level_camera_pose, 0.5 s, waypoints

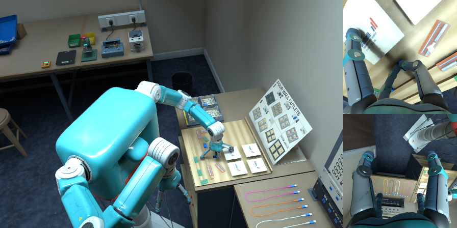R -64 856 517, 0 100 0, 47 0 88, 126, tips 0 -73 123, 72 0 123, 0 72 123, -72 0 123. L 174 1321 1031, 7 100 1, 19 0 -98, 0, tips 0 7 122, 91 0 112, 0 -7 122, -92 0 111. Base. Camera 2170, -5 69 72, 100 7 0
R484714379500600500547500588126t500500500i500500500m500500500r500500500 L543830508507600501519500402000t500500500i500500500m500500500r500500500 B500500500

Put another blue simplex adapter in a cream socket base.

L542821511507600501519500402000t500492495i490500507m500514491r510500506
